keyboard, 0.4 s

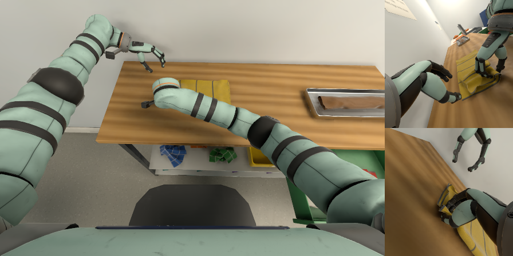R -87 493 391, 0 100 8, -4 -8 100, 13, tips 14 31 101, 17 54 103, 3 59 104. L -144 417 499, 36 92 -17, -92 32 -24, 40, tips 13 -13 104, 18 -65 105, 3 -66 105. Base. Head 0 55. Camera 1354, 0 88 47, 100 0 0

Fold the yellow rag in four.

R> a1 w4 i3 x13 thumb 0 4 0 index 0 -4 -1 middle 0 -5 0 L> x1
